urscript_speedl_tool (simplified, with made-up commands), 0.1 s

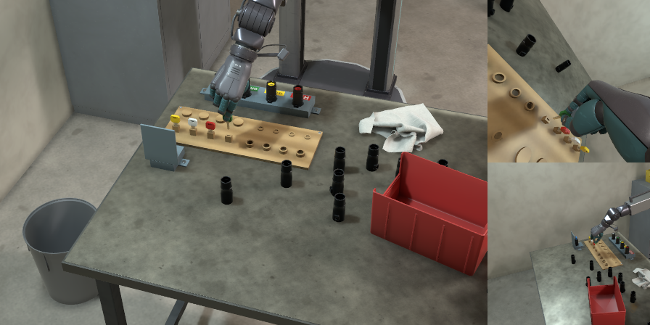R -66 1109 1446, -25 97 8, -31 0 -95, 0, tips 16 44 121, 16 60 122, 6 37 83, -9 29 69, -16 30 59. Base. Camera 1192, -2 66 75, 100 3 0

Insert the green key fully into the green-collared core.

speedl(in_tool([-0.019, -0.162, -0.033, 0.02, 0.00, 0.08]), a=5)
rq_move(255)
set_thumb([0.000, 0.000, 0.000])
set_index([0.000, 0.000, 0.000])
set_middle([0.000, 0.000, 0.000])
set_ring([0.000, 0.000, 0.000])
set_little([0.000, 0.000, 0.000])
set_base([0.000, 0.000, 0.00])
